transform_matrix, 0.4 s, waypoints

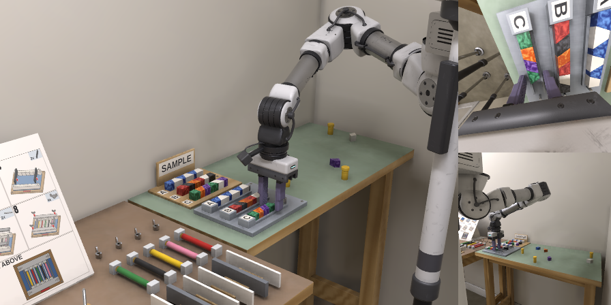R 486 275 36, 0 0 -100, 97 26 0, 35. Base. Camera -589 1162 701, 76 -54 -36, -57 -82 1
matrix: -0.255 0.967 0.001 0.486 0.967 0.255 0.000 0.275 0.000 0.001 -1.000 0.036; gripper: 0.035
base: 0.000 0.000 0.000

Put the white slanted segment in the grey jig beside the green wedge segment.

matrix: -0.280 0.960 0.003 0.495 0.960 0.280 0.001 0.257 0.000 0.003 -1.000 0.059
